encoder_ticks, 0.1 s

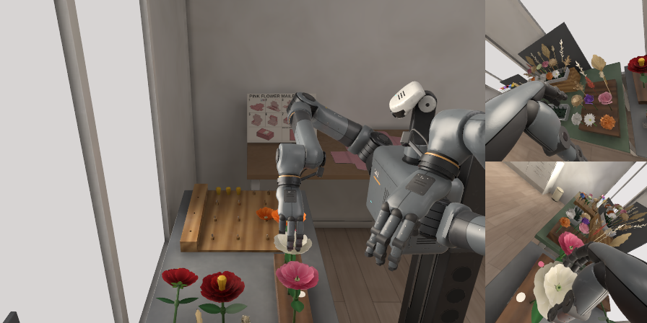R joints 111 46 -82 115 109 -44 8, 426 151 254, 1 0 -100, 11 99 0, 75, tips 16 0 124, 28 91 124, 6 93 124, -13 41 64. L joints 106 136 -58 103 -84 107 -155, 299 478 472, 1 0 -100, -82 -58 -1, 96, tips 17 13 122, 29 -106 123, 6 -107 125, -18 -107 121. Torso joints 584. Base. Camera 594 1067 910, -3 -91 -42, -100 4 -1
3310,2573,1119,3359,3291,1546,2142,75,16,0,124,28,91,124,6,93,124,-13,41,64,3258,3590,1391,3224,1088,3263,287,96,17,13,122,29,-106,123,6,-107,125,-18,-107,121,584,0,0,2048

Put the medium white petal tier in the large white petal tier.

3310,2572,1117,3360,3288,1548,2143,73,16,1,124,27,90,125,6,93,124,-13,41,64,3258,3590,1391,3224,1088,3263,286,96,17,13,122,29,-106,123,6,-107,125,-18,-107,121,584,0,0,2048
